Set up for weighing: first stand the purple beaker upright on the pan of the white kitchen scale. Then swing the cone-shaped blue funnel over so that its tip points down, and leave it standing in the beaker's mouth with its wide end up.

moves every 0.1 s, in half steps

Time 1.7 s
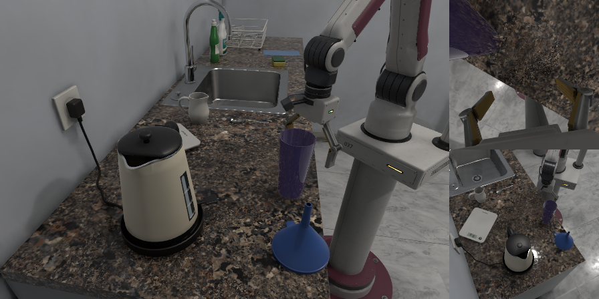C534 R556623425500600500444500583144

hold
R498488490494498510500
R492470475484496525500
R487444458470492543500
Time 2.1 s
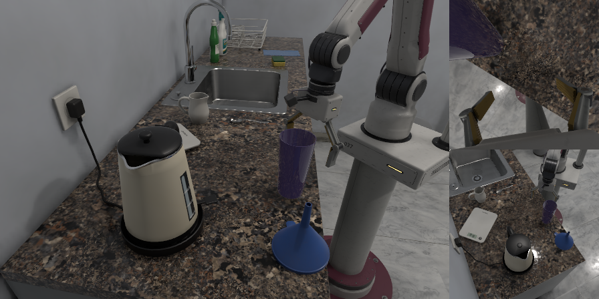C534 R556621423495600497444500583144

R482422445457490558500
R482406438451490566500
R484400438449490567500
R489400441450490562500
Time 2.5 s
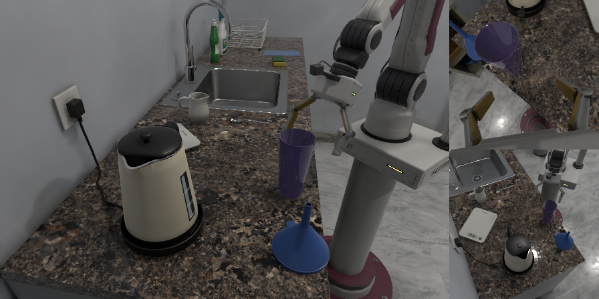C534 R553607414462588471439500579144

R493408450456490555500
R496426462466492544500
R500454475478496526500
hold
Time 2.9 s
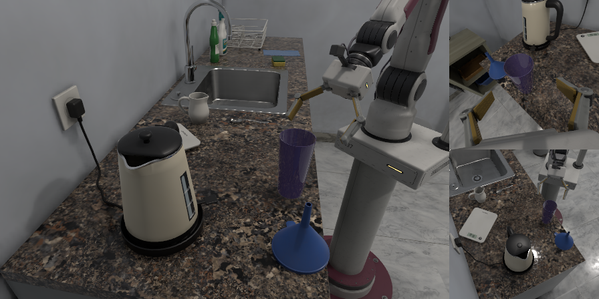C534 R552594406442565451435500576144

hold
hold
hold
R481518482
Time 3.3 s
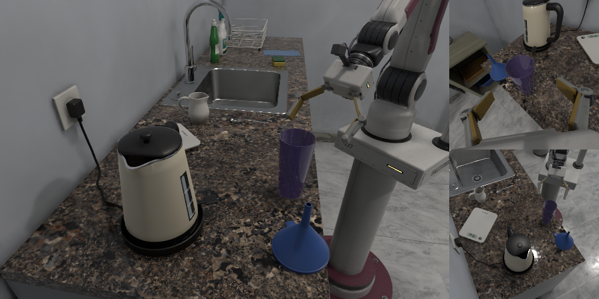C534 R552593406442564450435500576144

R460538465
R439562447
R434572443
R440568449
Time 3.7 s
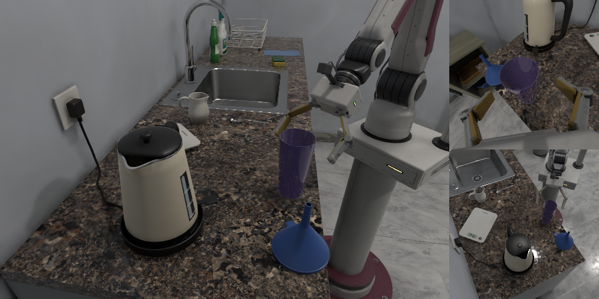C534 R542603397442565450435500576144

R453556460
R471534476
hold
R497504497
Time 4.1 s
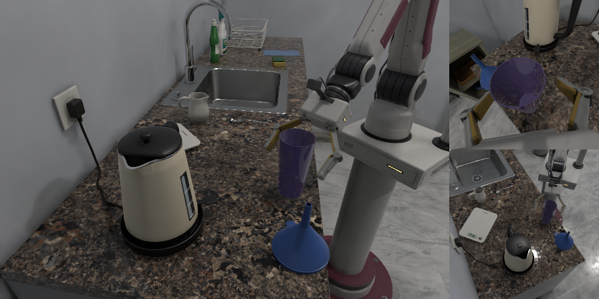C534 R537609393442564450435500576144

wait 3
R500500500500500500460
R500500500500500500460
R500500500500500500460
hold
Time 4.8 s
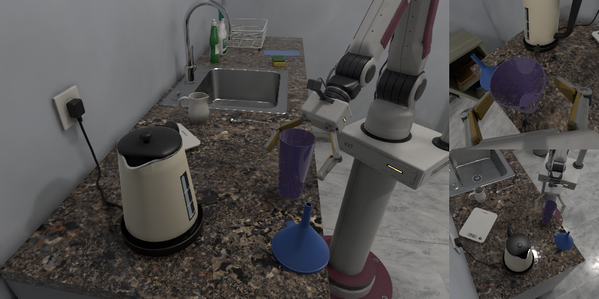C534 R537609393442564450435500576135

R500500500500500500460
R500500500500500500460
R500500500500500500465
hold
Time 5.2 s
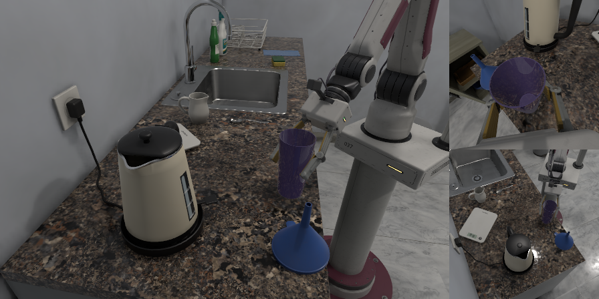C534 R537609393442564450435500576073

hold
hold
R500488500
R500468500500500500495
R500444500
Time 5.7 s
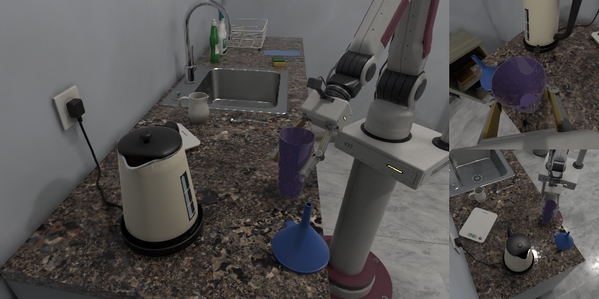C534 R537607393442564450435500576072

R500430500
R500436500
R500460500
hold
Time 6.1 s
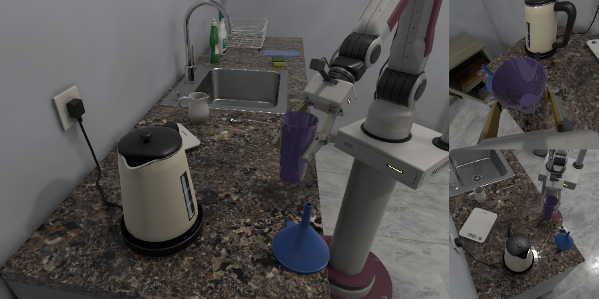C534 R537597393442564450435500576072

R500496500
hold
hold
R471498516500506500500
R438498532500512500500
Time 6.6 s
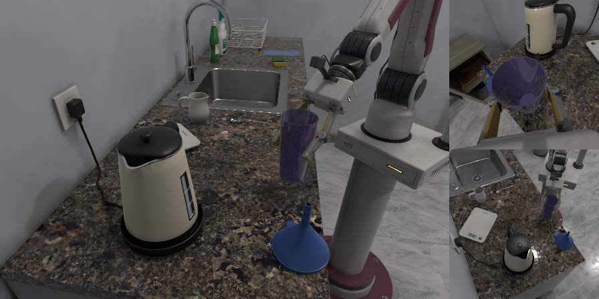C534 R537596394441564451436500577072

R400496554500520500500
R378494570500524500500
R362494583500528502500
R355494588500528502500
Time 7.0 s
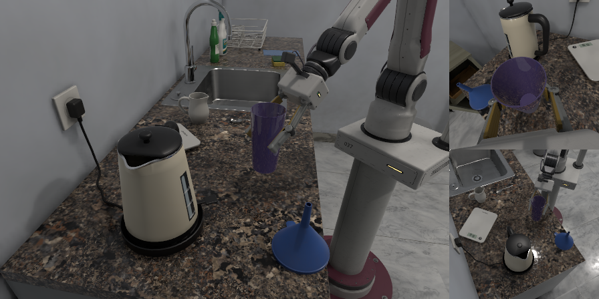C534 R518596403436565458446500584072

R354496593500528502500
R355496597500528500500
R356498601500526500500
R359498602500526502500
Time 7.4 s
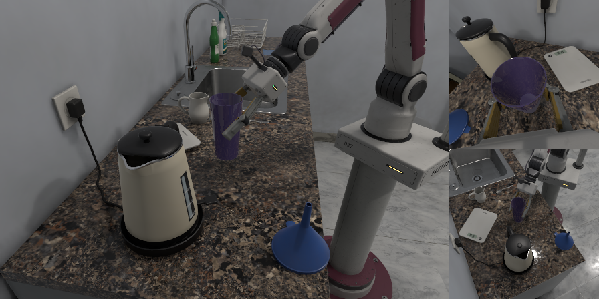C534 R494595418430565469460500592072

R359498604500524502500
R361498603500522502500
R363496603500522502500
R369496601500520502500
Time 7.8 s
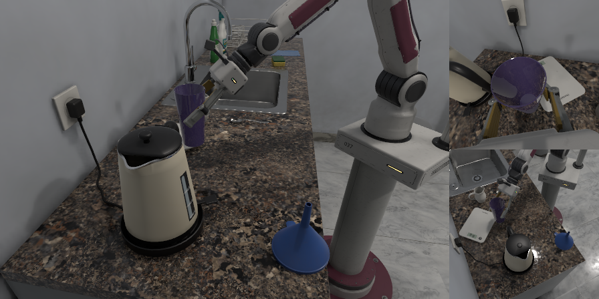C534 R471595434427565479472500596072

R384502596500520502500
R400514585500516502500
R424532567500512502500
R446548549500508502500
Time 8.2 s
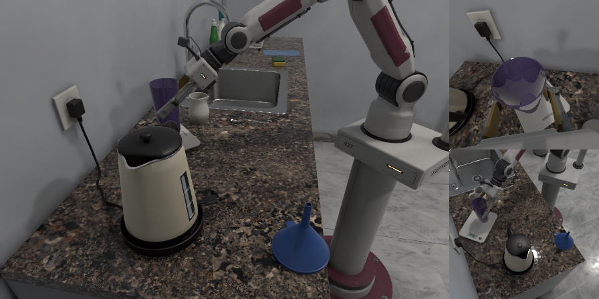C534 R453597449425565486482500598072

R470550528500506502500
R487544516
R496526507
hold
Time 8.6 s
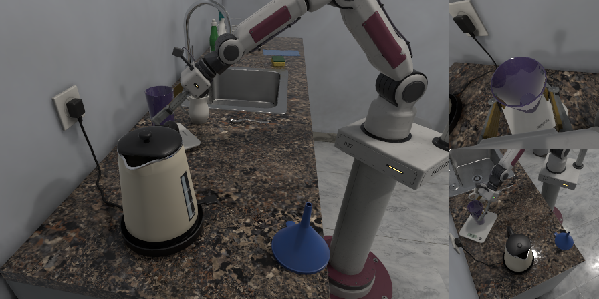C534 R449604453424564488484499599072

R500504500
R502504500500500498500
hold
hold
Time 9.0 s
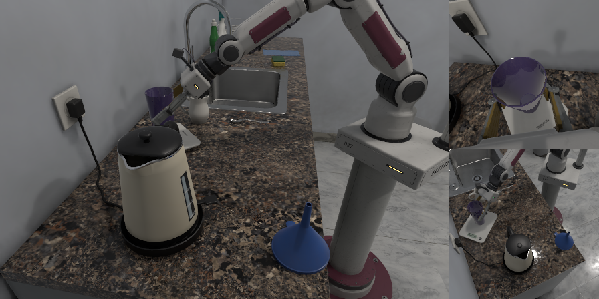C534 R449604453424564488484500599072

hold
hold
R500504500500500500540
R500504500500500500540
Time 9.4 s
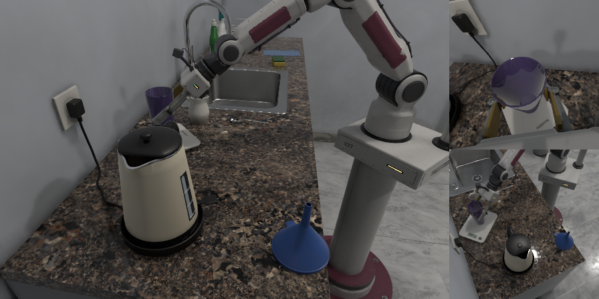C534 R449604453424564488484500599072

R500504500500500500540
R500504500500500500540
R500502500500500500540
R500498500500500500540
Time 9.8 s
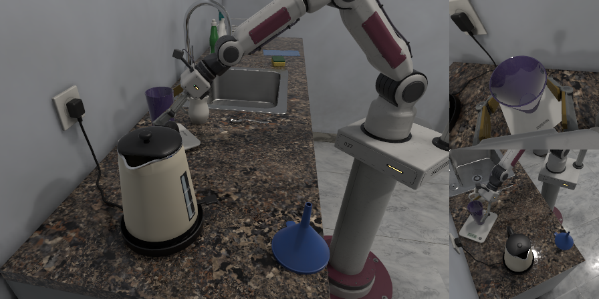C534 R449605453424564488484500599114

R500498500500500500530
hold
hold
hold
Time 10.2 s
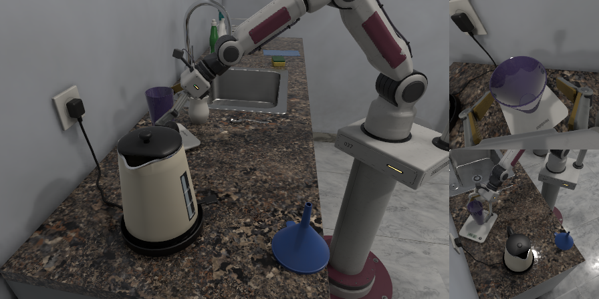C534 R449605453424564488484500599144

hold
hold
R532492502502498501500
R564484507505494503500
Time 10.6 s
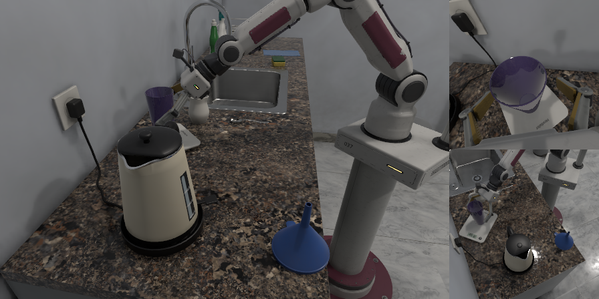C534 R450605453424564488484499599144

R595480507517484510500
R609488505527474518500
R608500495544458526500
R601508483558448535500
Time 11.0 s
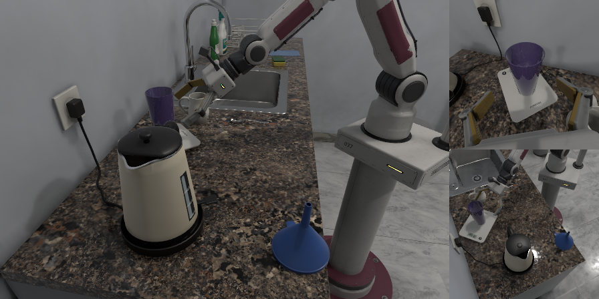C534 R467602454420558486472484594144

R586508466568438539500
R572504451570432540500
R558496436568428539500
R551494423567428537500
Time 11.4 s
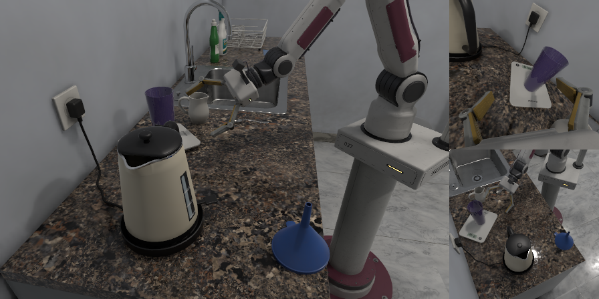C534 R480603447415546475449441563144

R547492416565426537500
R546494412565426537500
R545496410564424540500
R546496406562422542500
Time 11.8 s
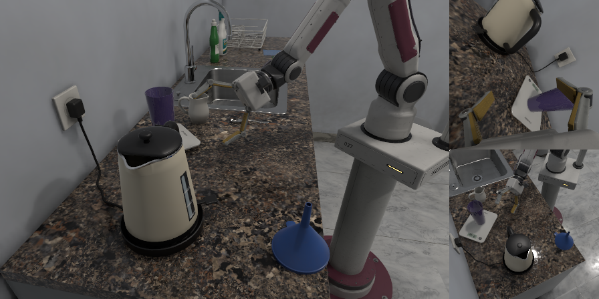C534 R488602432420541456450414510144

R546496406559422545500
R546496406555422546500
R549496407550422549500
R551496407547422554500
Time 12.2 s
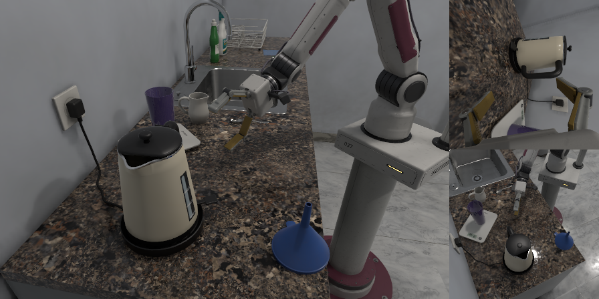C534 R496601416434540436481409462144

R553494408541420558500
R553494408538420560500
R554494412532420562500
R557496415526420563500
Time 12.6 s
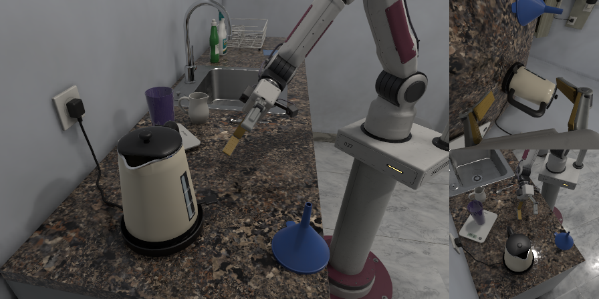C534 R505600400455538419535424445144

R560500419523420564500
R560504421519418565500
R560514421512416565500
R559526423508416564500
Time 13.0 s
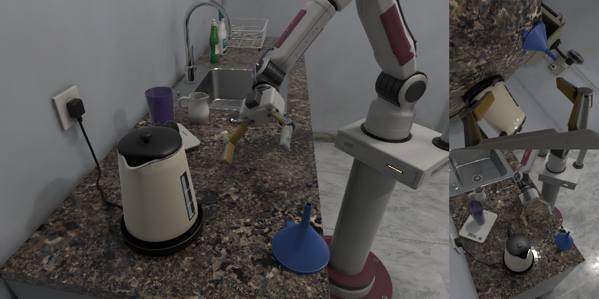C534 R515600386483536408582453466144

R557540424503414561500
R556554422499414560500
R552564427495420553500
R544564437492432543500
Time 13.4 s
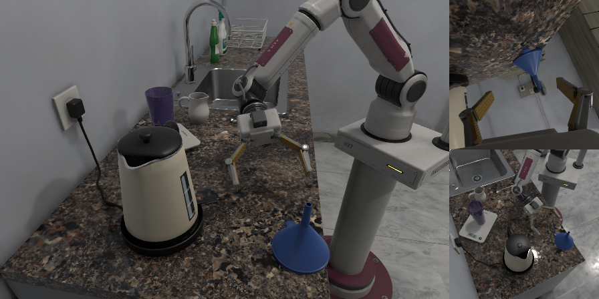C534 R524607374513537408598484507144

R531548459495454528500
R515526478495476514500
hold
hold
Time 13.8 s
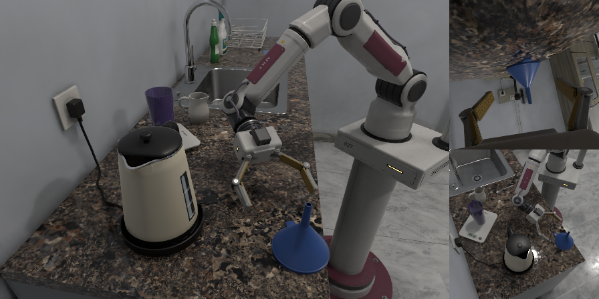C534 R529615367531537413594500533144

R500500500
hold
R504504491
R511514470
R519528446
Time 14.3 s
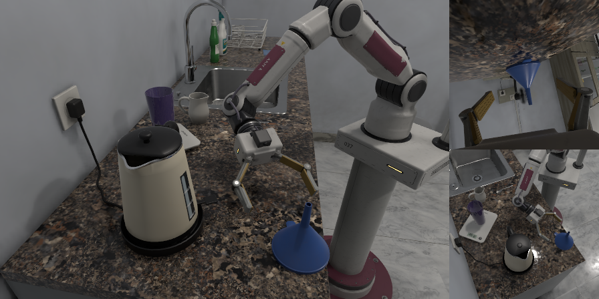C534 R529615367531537412594500533144

R525540428
R528546425
R528548433
R524542447
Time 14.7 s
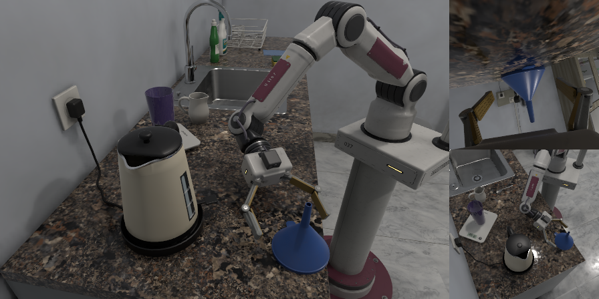C534 R534623354531537412594500533144

R516538465
R509528479
R504518491
hold
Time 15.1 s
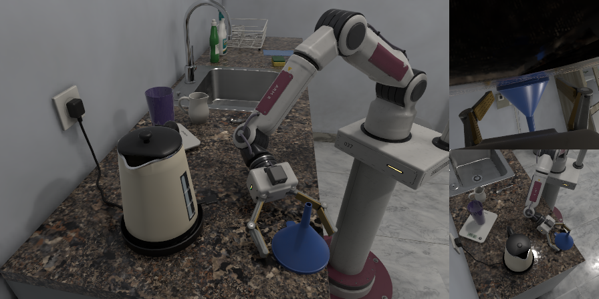C534 R536628349531537412594500533144

hold
hold
R500500500500500500462
hold
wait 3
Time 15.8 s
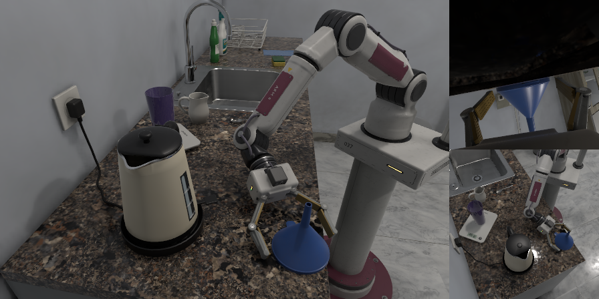C534 R536628349531537412594500533134

hold
hold
hold
R502494500
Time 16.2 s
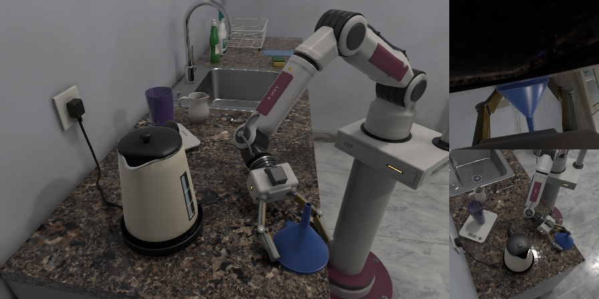C534 R536628349531537412594500533109

R502474500
R500450500
R500430500
R500432500
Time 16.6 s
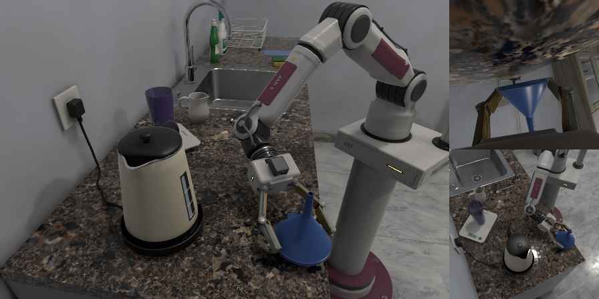C534 R536622349531537412594500533109

R500454500
hold
R500494500500500500500
hold
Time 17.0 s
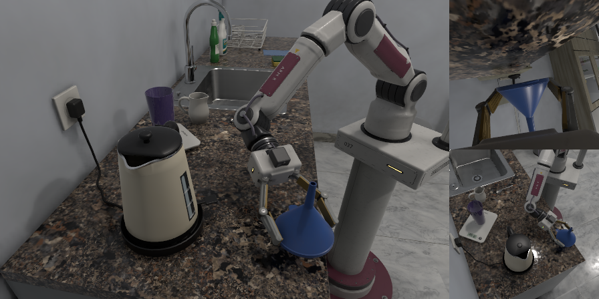C534 R536616349531537412594500533109

R500500500
R500500500
R491490515500510485500
R480474534500522469500
R463456559497538447500
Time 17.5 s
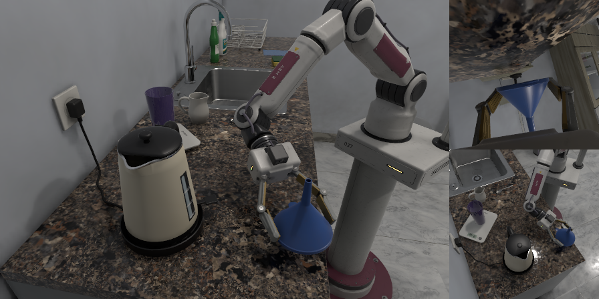C534 R536615350530536412595496530109

R453440576495548433500
R444432589490554422500
R442426595487556417500
R441424600480556414500
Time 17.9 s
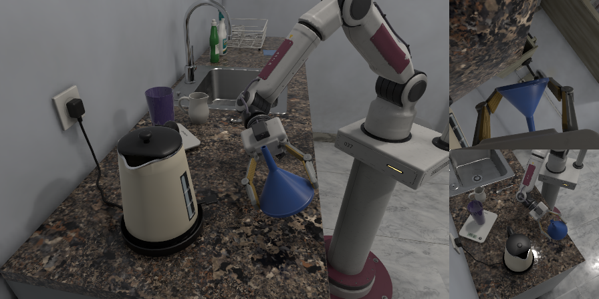C534 R526603365513522403588453501109

R439422602476556415500
R438420606471554417500
R437420609467554418500
R433420610461552419500
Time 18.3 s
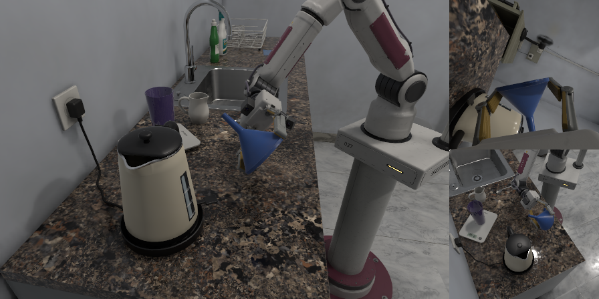C534 R516590383487507401552415488109

R427422609455552421500
R418424608448550425500
R414424609441550430500
R408424608436548434500
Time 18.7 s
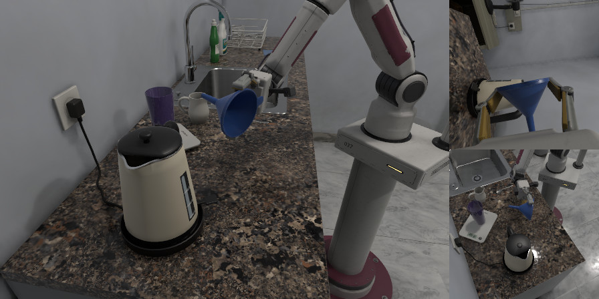C534 R502576402458492410507400506109

R401426608431546439500
R395428607428542444500
R393432606426540451500
R390436604423536458500
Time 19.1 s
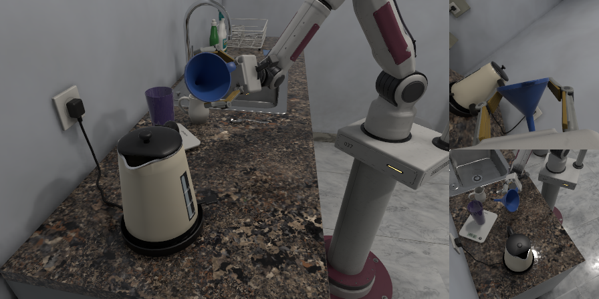C534 R485564420432478430480414547109

R388440603422534462500
R386444603417532465500
R384448604414528470500
R389464600411526475500
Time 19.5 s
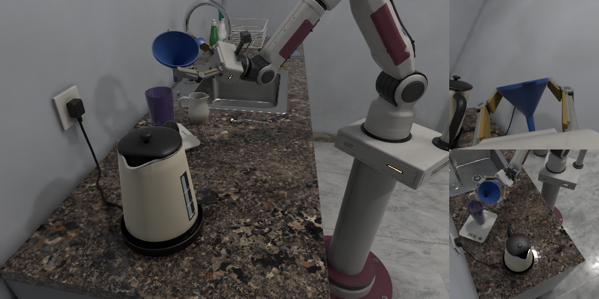C534 R466554438415467458477451584109

R399486596410522480500
R426518575426516486500
R453544549450510490500
R477546522474506496500
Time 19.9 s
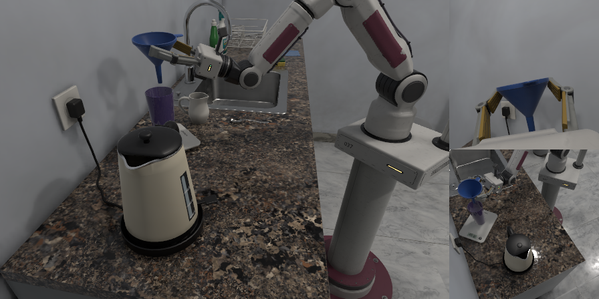C534 R453553451409463481483492598109

R489528507
hold
hold
hold
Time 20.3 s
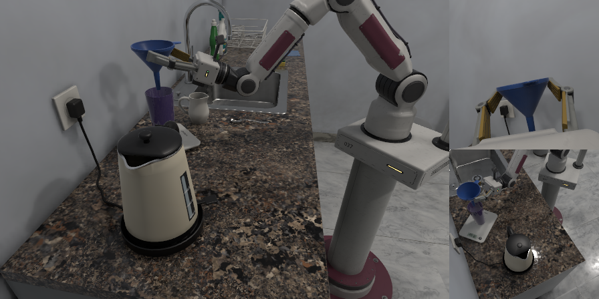C534 R450558453408463486485500599109

R502532500
R504564499
R504590499
R502594500
